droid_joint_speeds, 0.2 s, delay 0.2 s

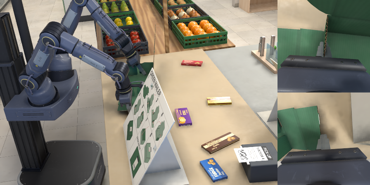R joints 12 37 -3 83 -6 54 -13, 537 -300 27, 7 22 -97, 4 -98 -21, 0. L joints -29 42 -22 103 -44 17 55, 561 125 18, 48 3 -88, 7 -100 0, 2. Torso joints 404. Base. Camera 797 -1678 859, -13 87 -47, 99 11 -9

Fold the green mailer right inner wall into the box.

[0.03, -0.03, 0.14, 0.05, 0.24, 0.04, 0.00, 0.64, 0.00, 0.00, 0.00, -0.01, 0.01, 0.00, -0.01, 1.00, 0.000, 0.000, 0.000, 0.00]
